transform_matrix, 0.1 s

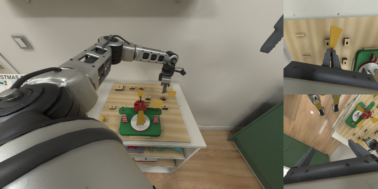R 341 -21 462, 0 0 -100, 0 100 0, 110. L 535 301 105, 1 -2 -100, -88 -48 0, 5. Base. Head 46 42. Camera 98 60 498, 52 54 -67, 72 -69 0
right matrix: -1.000 0.000 0.000 0.341 0.000 1.000 0.001 -0.021 0.000 0.001 -1.000 0.462; gripper: 0.110
left matrix: 0.483 -0.876 0.007 0.535 -0.875 -0.483 -0.015 0.301 0.017 0.001 -1.000 0.105; gripper: 0.005
base: 0.000 0.000 0.000
head: 0.804 0.732

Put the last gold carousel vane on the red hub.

left matrix: 0.189 -0.982 -0.015 0.512 -0.982 -0.189 -0.008 0.300 0.005 0.017 -1.000 0.132; gripper: 0.000
head: 0.803 0.731
